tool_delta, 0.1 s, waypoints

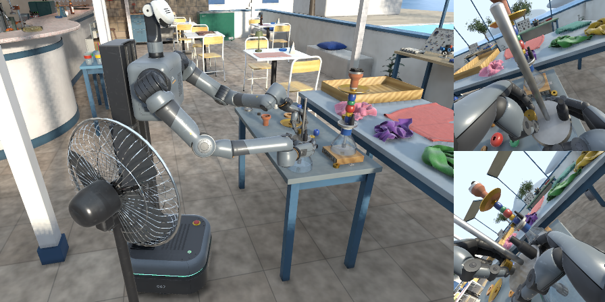R 346 646 1371, 1 9 100, 99 11 -2, 80, tips 16 -6 124, 28 98 124, 6 83 124, -16 87 121. L 340 604 1408, 13 97 -23, -87 0 -50, 19, tips 17 -28 123, 25 -63 124, 6 -65 124, -13 -41 65. Base. Camera 1492, -1 45 89, 100 1 0

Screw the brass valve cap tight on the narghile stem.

R496502499500500500485t501520503i499478501m500499500r500500500 L500498501477500585485t501486496i500505499m500507498r500500497 B500500499
